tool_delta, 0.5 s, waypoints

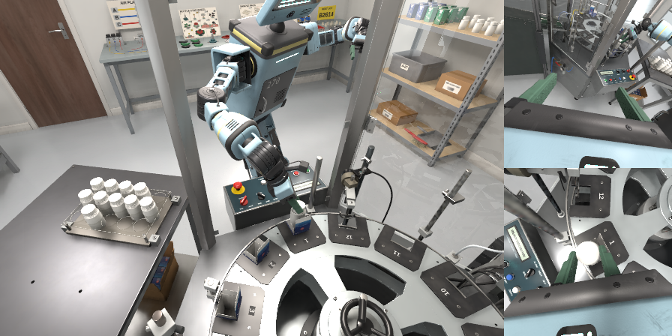R 129 610 531, 51 86 -6, 7 -11 -99, 40. L 529 401 1247, -14 46 -88, -99 -11 10, 110. Base. Camera 904, -1 65 76, 100 2 0

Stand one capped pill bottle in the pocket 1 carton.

R476501545501498501461 L500500500 B500500500
